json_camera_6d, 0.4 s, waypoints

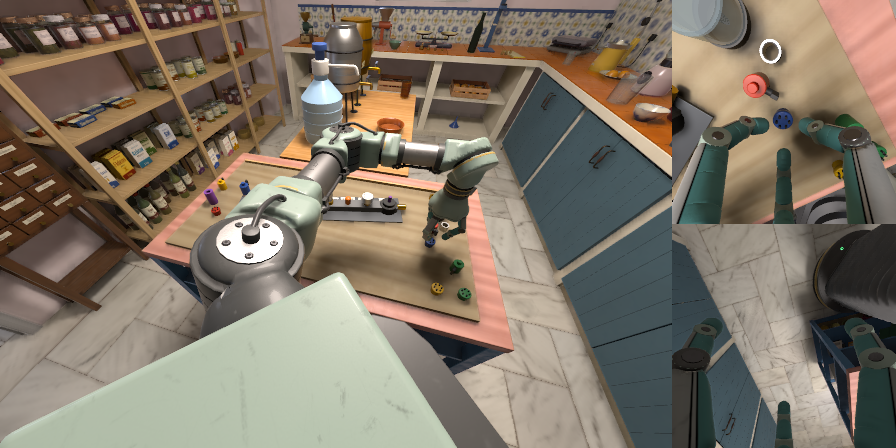R 510 375 68, 0 67 74, -48 -65 59, 142, tips 0 -82 147, 71 41 147, -71 41 147. L 286 25 647, 0 67 74, 91 30 -28, 39, tips 0 28 147, 24 -14 147, -24 -14 146. Base. Head 61 48. Camera 571, 0 -67 -74
{"right": {"position": [0.510, 0.375, 0.068], "rotation": [-0.875, 0.361, -0.324, -0.485, -0.649, 0.586], "gripper": 0.142, "thumb": [0.000, -0.082, 0.147], "index": [0.071, 0.041, 0.147], "middle": [-0.071, 0.041, 0.147]}, "left": {"position": [0.286, 0.025, 0.647], "rotation": [0.413, -0.675, 0.612, 0.911, 0.304, -0.278], "gripper": 0.039, "thumb": [0.000, 0.028, 0.147], "index": [0.024, -0.014, 0.147], "middle": [-0.024, -0.014, 0.146]}, "base": [0.000, 0.000, 0.000], "head": [1.065, 0.836]}

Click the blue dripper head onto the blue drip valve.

{"right": {"position": [0.510, 0.375, 0.068], "rotation": [-0.875, 0.362, -0.323, -0.485, -0.649, 0.587], "gripper": 0.142, "thumb": [0.000, -0.082, 0.147], "index": [0.071, 0.041, 0.147], "middle": [-0.071, 0.041, 0.147]}, "left": {"position": [0.287, 0.044, 0.672], "rotation": [0.413, -0.675, 0.612, 0.911, 0.305, -0.278], "gripper": 0.035, "thumb": [0.000, 0.023, 0.147], "index": [0.020, -0.012, 0.147], "middle": [-0.021, -0.012, 0.147]}, "base": [0.000, 0.000, 0.000], "head": [1.064, 0.836]}
